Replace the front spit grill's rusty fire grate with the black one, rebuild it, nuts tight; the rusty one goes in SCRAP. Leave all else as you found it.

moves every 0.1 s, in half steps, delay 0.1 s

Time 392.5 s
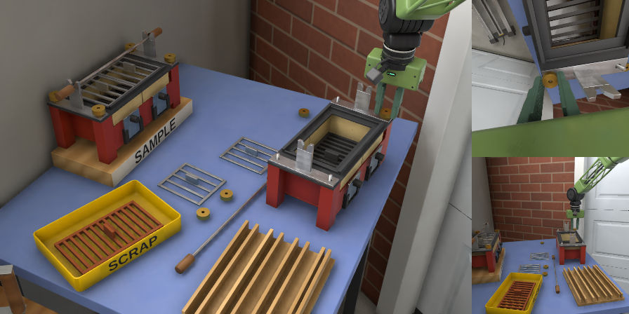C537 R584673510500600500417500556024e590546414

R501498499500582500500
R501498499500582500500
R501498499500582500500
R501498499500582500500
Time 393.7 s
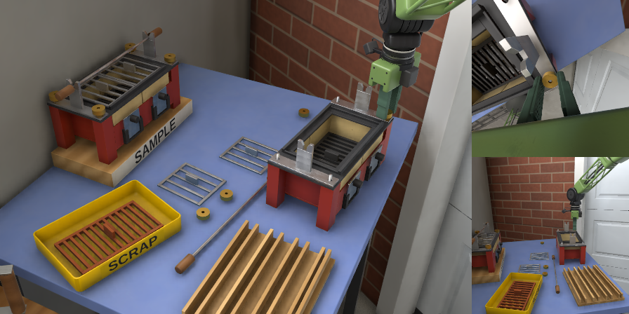C537 R584673510500600500577500563024e590546414

R503498500500554500500
R503498500500522500500
hold
hold
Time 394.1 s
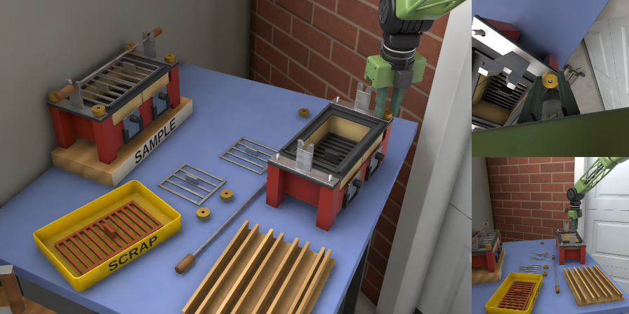C537 R584673510500600500596500529024e590546414

R501498499500500500510
R501498499500500500509
hold
hold
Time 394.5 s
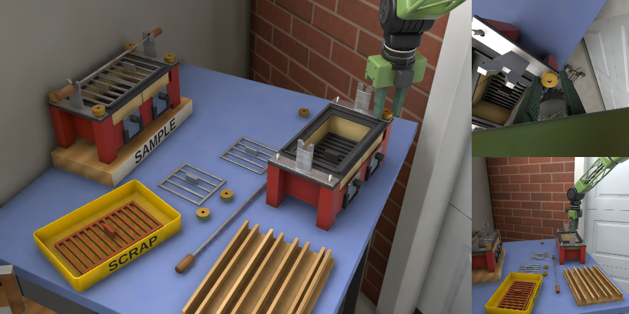C537 R584672510500600500596500529034e591546414

R500502500500488500500
R500500500500456500500
R500500500500430500500
R500500500500422500500
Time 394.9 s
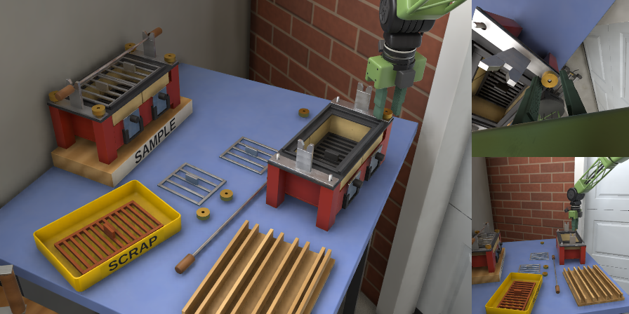C537 R584673510500600500593500537034e591546414

R500500500500420500500
R500500500500420500500
R500500500500420500500
R499500501500420500500
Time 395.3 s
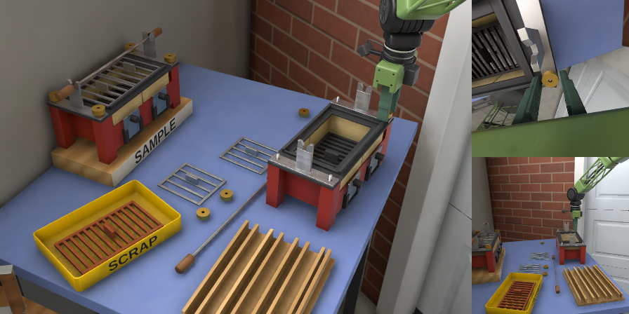C537 R584673510500600500556500583034e591546414

R500500500500420500500
R500500500500420500500
R500500500500422500500
R500500500500422500500
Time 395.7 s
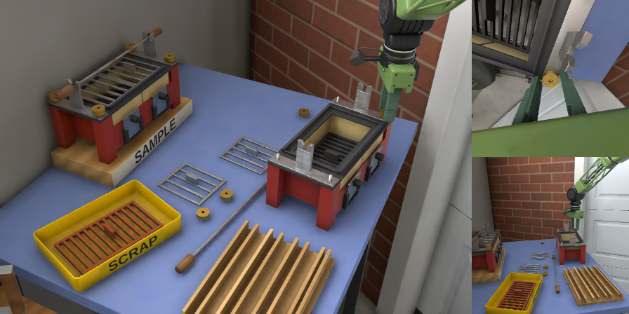C537 R584673510500600500490500600034e590546414

R500500500500420500500
R500500500500420500500
R500500500500420500500
R500500500500420500500
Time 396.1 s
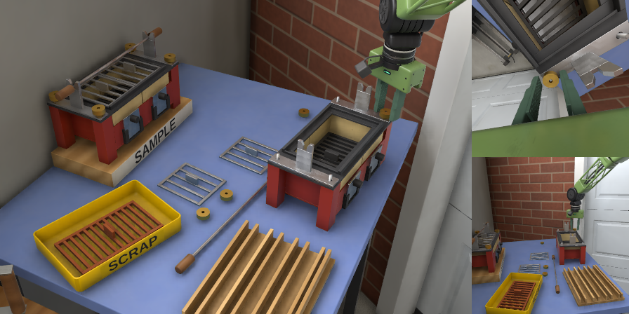C537 R584673510500600500435500576034e590546414

R500500500499420499500
R500500500499420499500
R500500500500420500500
R500500500500420500500
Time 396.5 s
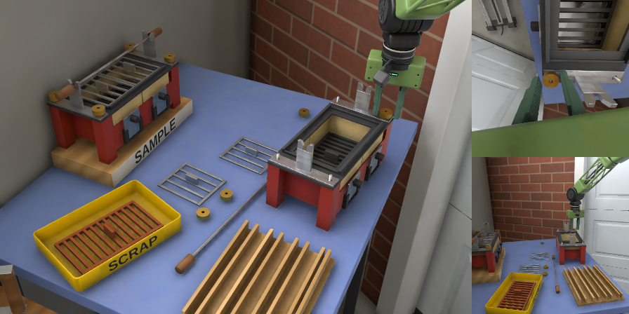C537 R584673510501600500403501525034e590546414

R500500500500420500500
R500500500499422501500
R500500500500446500500
R500500500500478500500
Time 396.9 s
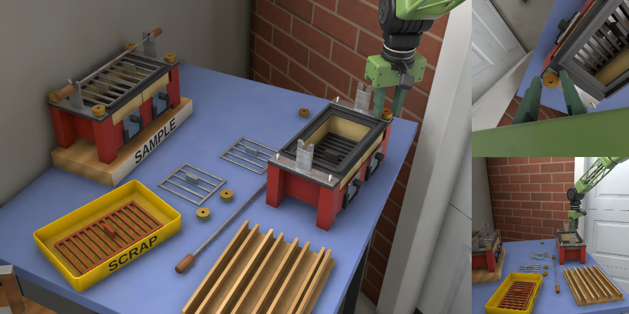C537 R584673510500600500406500465034e590546414

hold
R501500501500500500466
hold
hold
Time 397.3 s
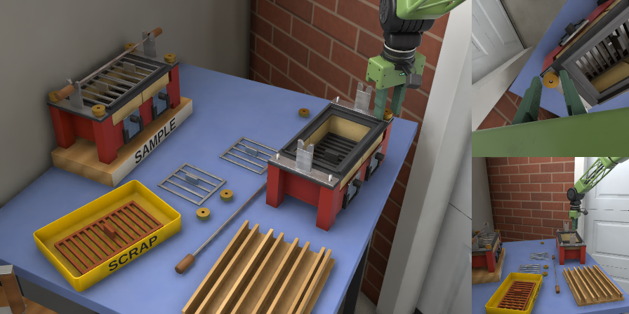C537 R584673510500600500410500456033e590546414

hold
hold
hold
hold
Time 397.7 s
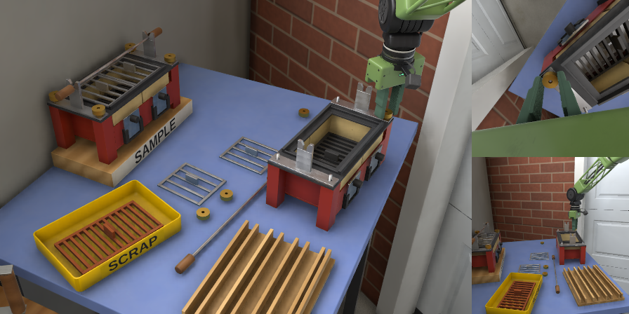C537 R584673510500600500410500456026e590546414

R500498500500524500500
R500498500500558500500
R501498501500576500500
R503498500500578500500
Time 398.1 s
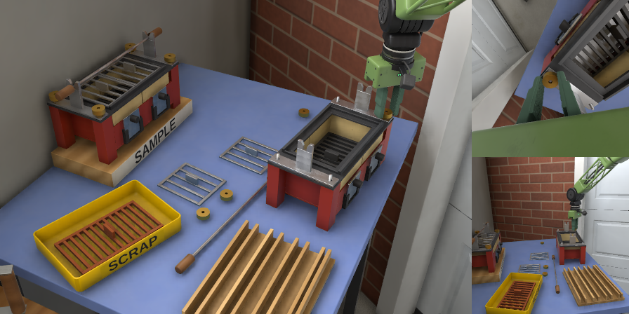C537 R584673510500600500403500475025e590546414

R501498501500580500500
R501498501500580500500
R501498501501580499500
R503498500501582499500
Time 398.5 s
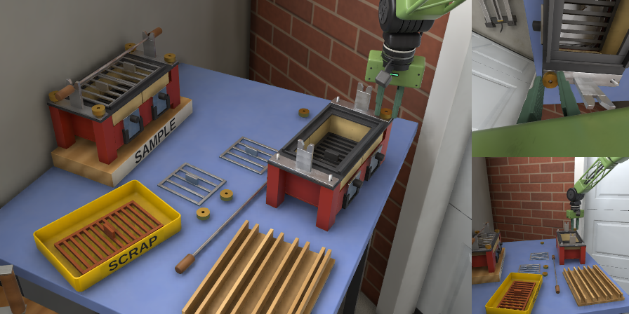C537 R584673510500600500406500534024e590546414

R503498500500584500500
R501498499500584500500
R501498499500584500500
R501500499500582500500
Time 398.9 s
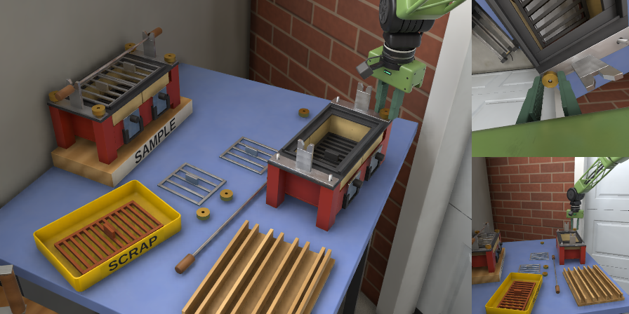C537 R584673511500600500442500581027e590546414

R501500499499582499500
R501500499499572499500
R500500500500542500500
hold
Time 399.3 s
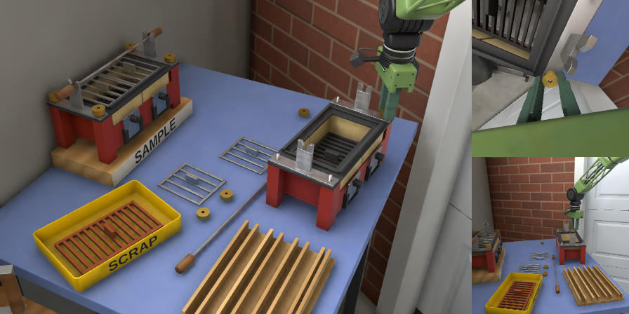C537 R584673510500600500496500600025e590546414

hold
hold
hold
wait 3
R497500500500536500500
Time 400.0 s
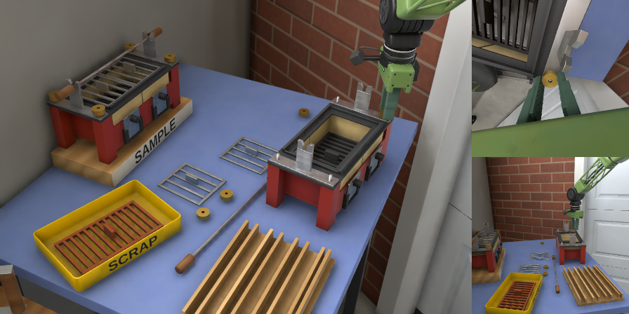C537 R584673510500600500502500600025e591546414

R497500500500570500500
R500500500500568500500
R501500499500538500500
hold
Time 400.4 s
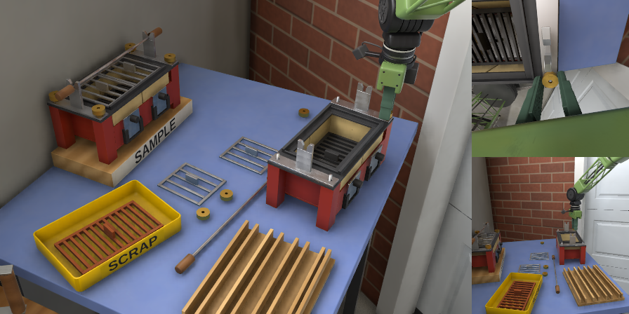C537 R584673510500600500540500592026e590546414

R500500500
hold
R500500500500502500510
R500500500500502500507
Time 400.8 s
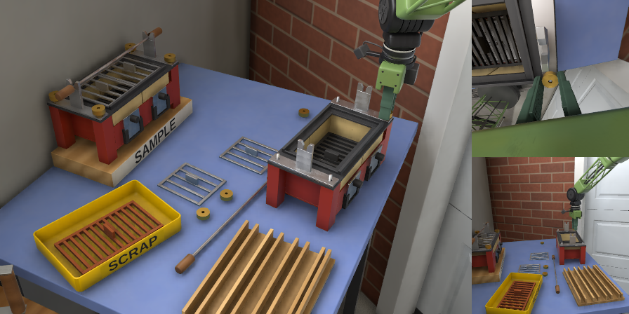C537 R584673510500600500542500591026e590546414

hold
hold
hold
hold
R500488500
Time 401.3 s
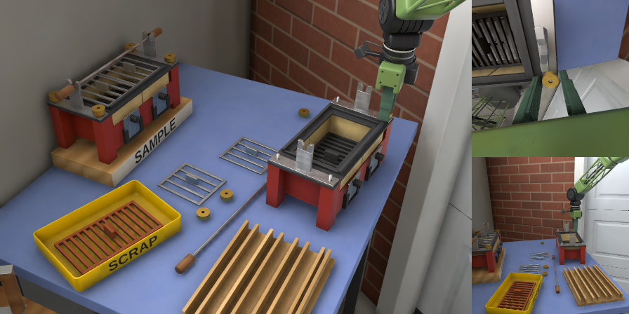C537 R584673510500600500543500590033e590546414

R499472501500498500500
R496448504500488500500
R490434513500476500503
R475428532500464500503
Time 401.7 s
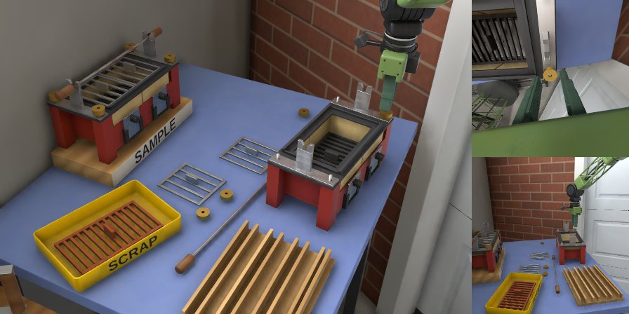C537 R584667511500600500539500592033e590544412

R459438549500454500500
R445464564500452500500
R440488575500454500500
R439514580500456500500
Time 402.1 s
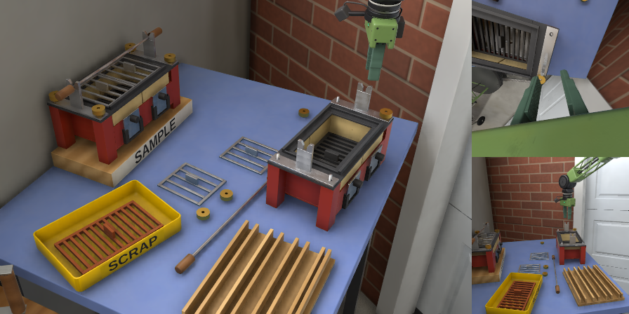C537 R574653523500600500504500600036e586546414

R438532574500456500500
R447550565500456500500
R452566559500456500500
R458576554501458501500
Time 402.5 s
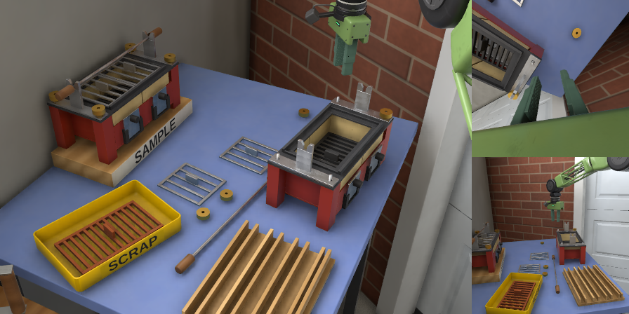C537 R561661538500600499470501595036e578564427

R459580549501460501500
R463580548500460500500
R462580546500460500500
R466576542501462501500
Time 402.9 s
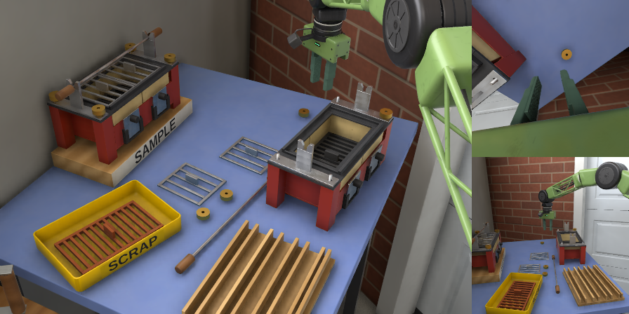C537 R552678549500600499442501581036e573584438

R471564536501466501500
R480546527501476499500
R488530516501486499500
R495512506501494501500
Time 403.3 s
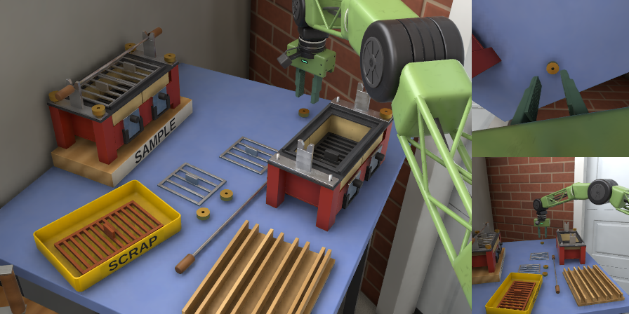C537 R547691556501600499425501566036e568602445

hold
hold
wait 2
R499510501
R499524501
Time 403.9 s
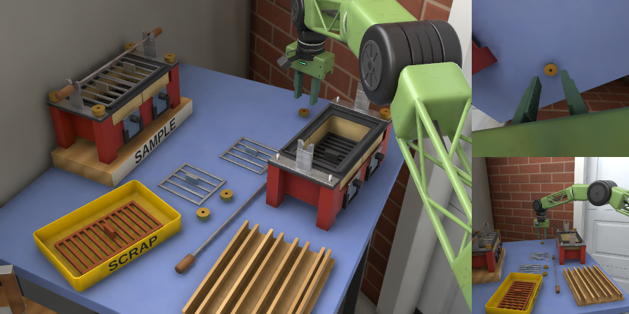C537 R546692557500600500424500565036e568604446

R499540501
R500546500
R500540500
R499524499
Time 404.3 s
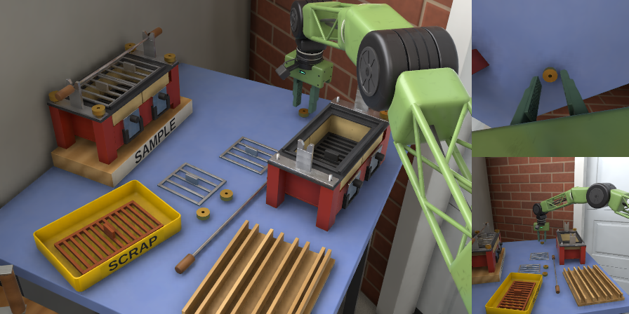C537 R546699557500600500424500565036e568608447

R500510500
hold
R500500500
R499500499500500500464
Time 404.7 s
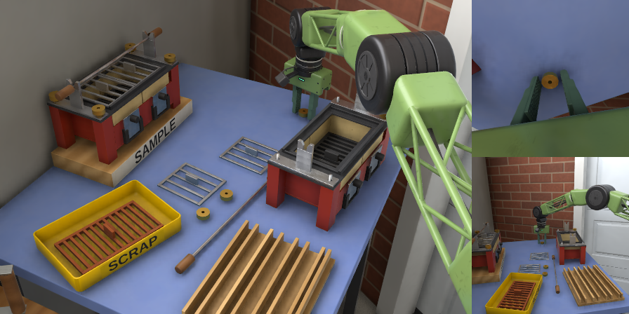C537 R546703557500600500424500565036e567609447

R500500500
hold
hold
hold
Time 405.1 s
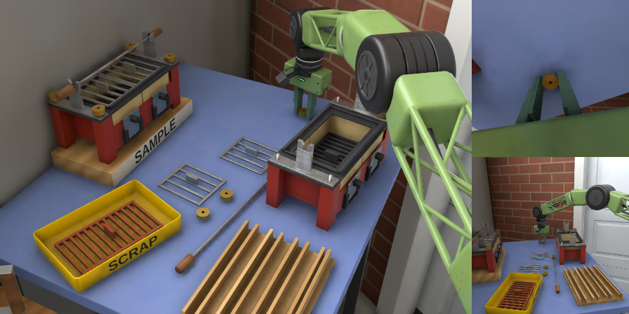C537 R546703557500600500424500565027e567609447

hold
hold
hold
R500486500500498500500
R500472497500492500500
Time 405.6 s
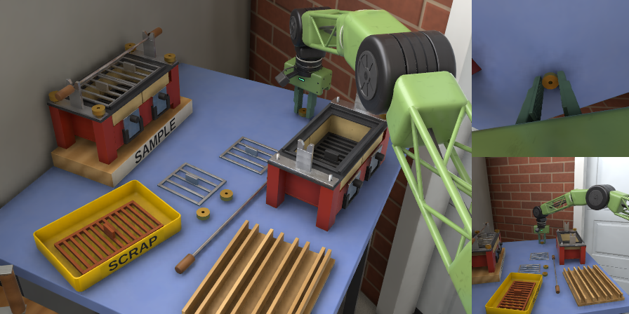C537 R546703557500600500424500565026e567609447

R504464490500470500500
R507464484500446500500
R511460480500432500500
R511460480500426500500
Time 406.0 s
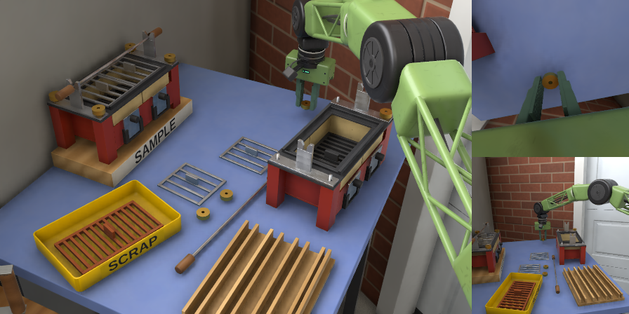C537 R547696555500600500412500547026e568603445

R511460477500426500500
R511460477499426499500
R511458477499424499500
R509460479499424501500
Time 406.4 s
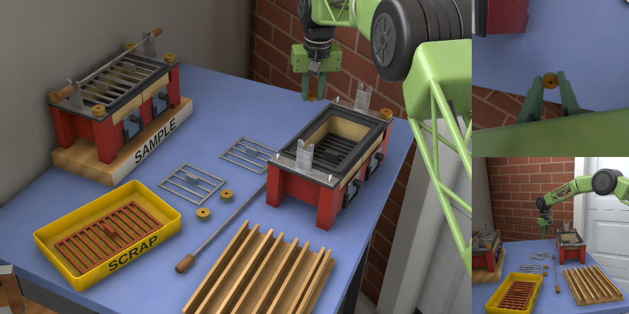C537 R549686549500600500401500484026e570591441

R511460477499424501500
R512458478500424500500
R509460479500424500500
R509460479500424500500
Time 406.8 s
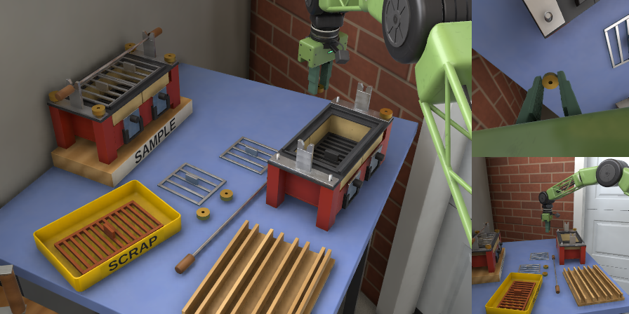C537 R552678545500600500422500438026e572581436

R511462477500426500500
R511460477500426500500
R512462476500424500500
R512462476500424500500
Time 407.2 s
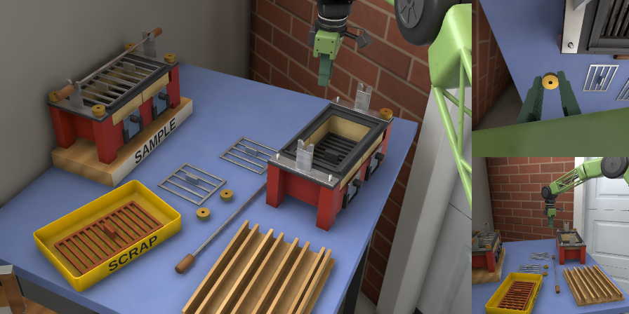C537 R554669540500600500475500403026e573572431

R512462476500424500500
R511462474499424499500
R511462474499424499500
R512464473500424500500
